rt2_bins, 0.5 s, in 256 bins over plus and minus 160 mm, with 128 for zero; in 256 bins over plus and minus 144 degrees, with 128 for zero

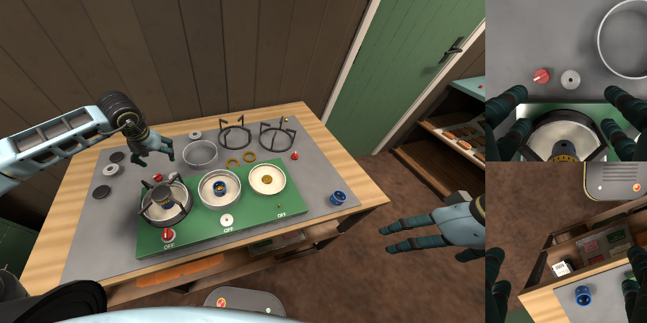R 274 -348 220, -1 0 -100, 0 100 0, 112, tips 19 -66 131, 19 66 131, -19 66 131, -19 -66 131. L 485 334 163, 24 9 -97, 38 -93 1, 71, tips 19 43 131, 19 -44 131, -19 -44 131, -19 44 131. Base. Camera 128 9 611, 63 7 -77, 11 -99 0

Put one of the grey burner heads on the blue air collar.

0 128 128 128 128 128 128 0 128 128 128 128 128 128 128 128 128 128 128 128 139 223 106 128 128 128 91 128 128 128 128 128 128 128 128 128 128 128 128 128 128 128
